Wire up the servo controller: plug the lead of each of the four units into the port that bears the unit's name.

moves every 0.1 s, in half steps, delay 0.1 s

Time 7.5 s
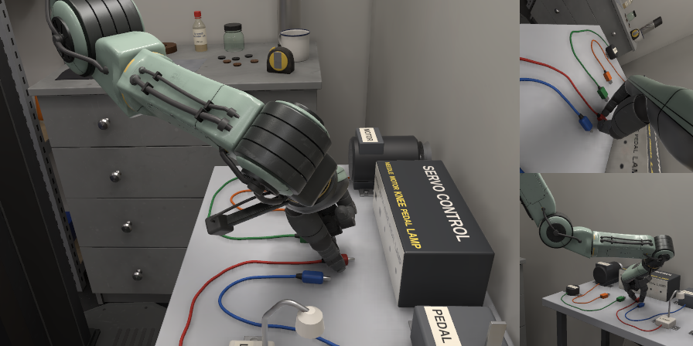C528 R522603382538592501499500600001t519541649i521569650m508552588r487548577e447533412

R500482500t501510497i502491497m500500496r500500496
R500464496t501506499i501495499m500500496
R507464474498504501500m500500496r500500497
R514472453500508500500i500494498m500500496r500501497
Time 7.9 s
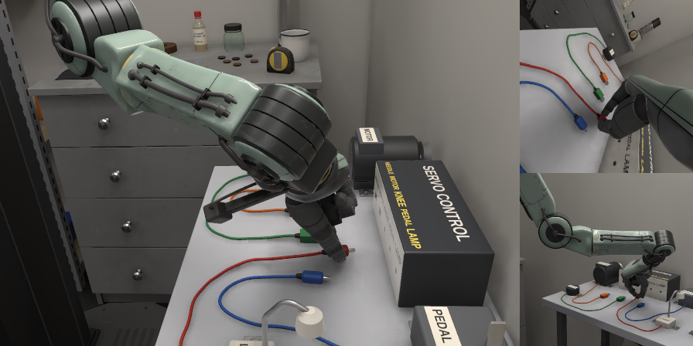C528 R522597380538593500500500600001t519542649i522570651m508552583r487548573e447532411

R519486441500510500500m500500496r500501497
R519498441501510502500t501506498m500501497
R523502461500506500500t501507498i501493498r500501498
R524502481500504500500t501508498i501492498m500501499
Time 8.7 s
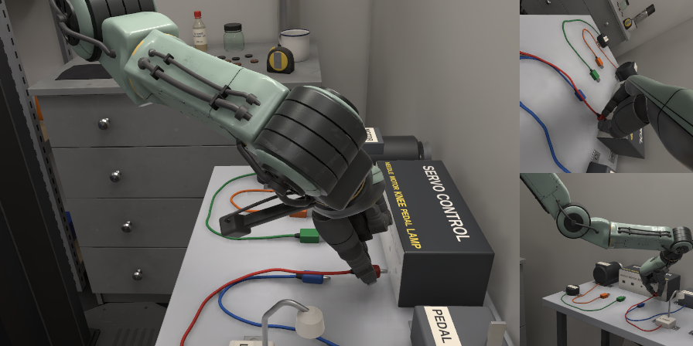C528 R529596367537593497507500600001t519542649i522570650m508554577r487551568e454525401

R501500502m500500501r500500501
R508500503
R514500502501498497500m500500502r500499501
R516500501
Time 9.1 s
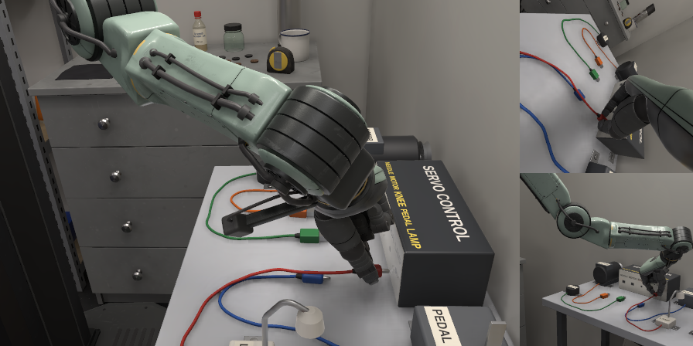C528 R531596368538592498507500600001t519541648i521570650m508554578r487551569e455524401

R513500500
hold
hold
Ri501493498
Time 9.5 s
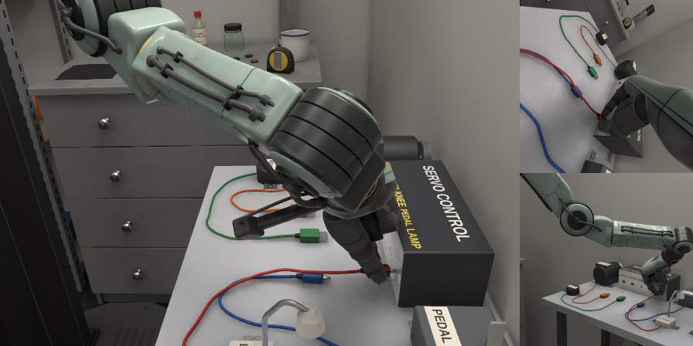C528 R532596368538592498506500600001t520541648i522570650m508554579r487550569e456523400

Ri501494499
R502500499t501508498i501492498r500500501
Rt501515496i502485495
R502498499t503522492i504478491
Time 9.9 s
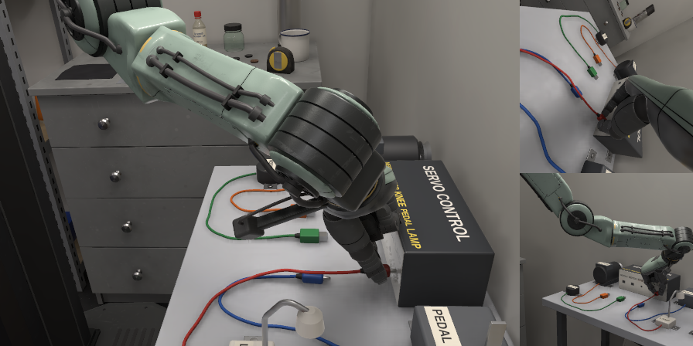C528 R532596368538592498506500600001t520542648i521570651m508554579r487550570e457523400

R505500497t503528489i505472487m500500499r500501499
R512500496i505473488m500500498r500501498
R514500497t503523491i503477490m500501497r500501497
R517502498t503527489i503473488
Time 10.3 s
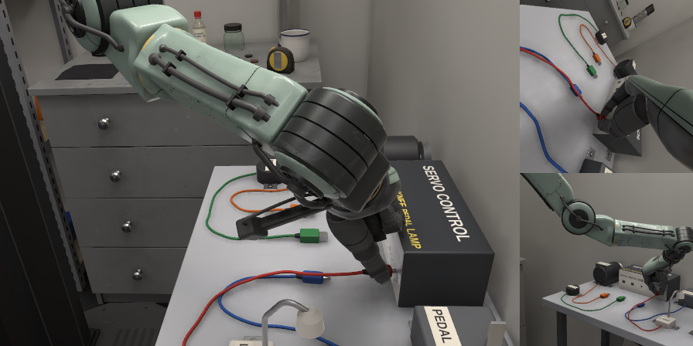C528 R533596367538592498506499600000t520543648i523569650m508554577r487551568e458522399

R521502496t504532486i505468484m500500499
R521504496t503535484i503464481
Rt504539481i505460477
Rt504542478i507456474
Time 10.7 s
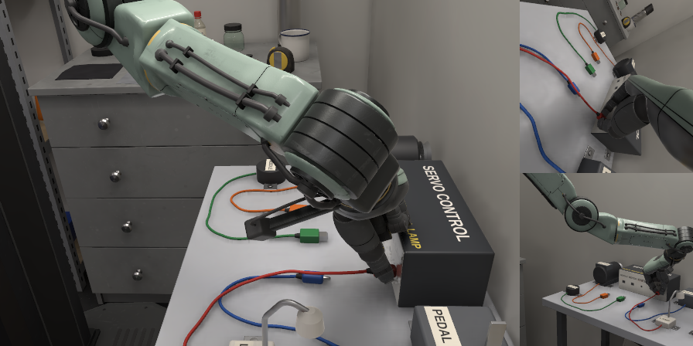C528 R535596367538593498506499600000t521544648i522569650m508554576r487551567e460520398

Ri508456474
hold
R513502495t503533485i506465483
R505502497t501511497i502487496
R496500502t500499500i500501500
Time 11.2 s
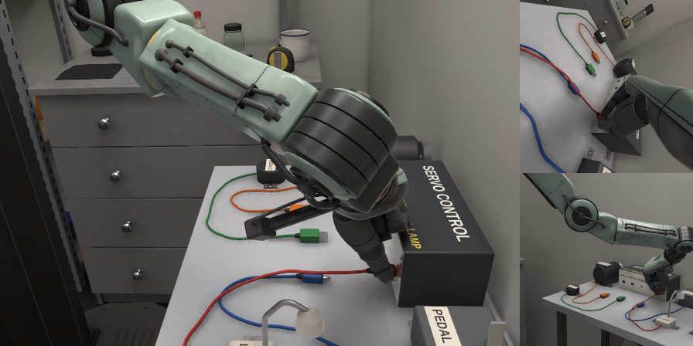C528 R534596367538592498506499600000t521544648i522570651m508554576r487551567e459521398

R496500502
Rt500500499
Rt501500500i500500499
R498496501t501498500i500502500
